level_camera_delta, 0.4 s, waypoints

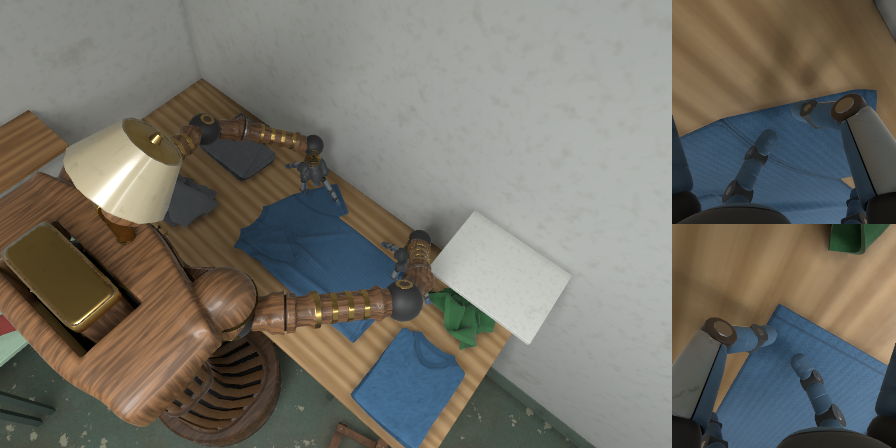R 373 1684 731, 1 100 0, -84 0 -54, 31, tips 0 -25 179, 146 0 157, 0 25 179, -146 0 158. L -7 1680 1135, 0 100 0, 64 0 77, 32, tips 0 26 179, 146 0 157, 0 -25 179, -146 0 158. Base. Camera 2520, 5 87 49, 100 -6 0

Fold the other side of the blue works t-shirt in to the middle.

R501515503500501500500t500500500i500500500m500500500r500500500 L503517498t500500500i500500500m500500500r500500499 B500500500
